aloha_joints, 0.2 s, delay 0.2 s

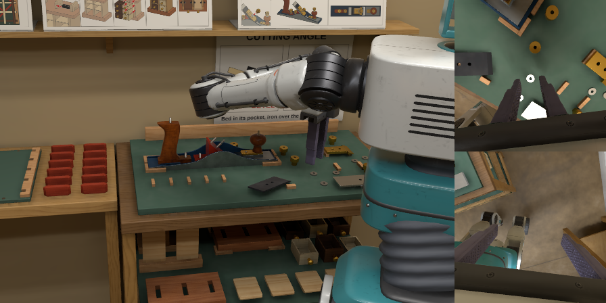R joints 122 55 -80 129 -51 105 -98, 270 -200 302, 0 0 -100, 0 -100 0, 128. L joints 44 61 -46 129 75 -105 130, 346 266 70, 1 0 -100, 95 -32 1, 37. Torso joints 361. Base. Camera -977 162 682, 88 23 -42, 27 -96 4
[0.777, 1.057, -0.801, 2.257, 1.307, -1.828, 2.260, 0.29, 2.135, 0.951, -1.389, 2.260, -0.891, 1.825, -1.711, 1.00, 0.361, 0.000, 0.000, 0.000]

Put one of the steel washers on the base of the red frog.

[0.775, 1.051, -0.802, 2.255, 1.307, -1.828, 2.277, 0.29, 2.135, 0.952, -1.389, 2.260, -0.891, 1.824, -1.712, 1.00, 0.361, 0.000, 0.000, 0.000]
